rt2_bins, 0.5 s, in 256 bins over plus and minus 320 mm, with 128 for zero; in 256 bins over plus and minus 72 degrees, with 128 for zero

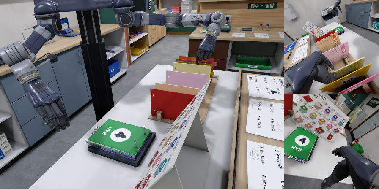R 710 -159 188, 0 0 -100, 81 58 0, 96, tips 15 -12 123, 21 106 124, 4 106 125, -13 107 122, -28 104 102. L 384 539 177, -17 -21 -96, -77 64 0, 4, tips 15 -33 125, 16 -60 126, 6 -44 74, -10 -40 66, -21 -39 60. Base. Camera 1318 5 562, -85 19 -48, 25 97 -6

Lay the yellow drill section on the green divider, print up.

0 128 128 128 128 128 128 0 128 128 128 128 128 128 128 128 128 128 128 128 128 128 128 128 128 120 128 128 129 244 128 128 128 128 128 128 128 128 128 128 128 128 128 128 128 128 128 128
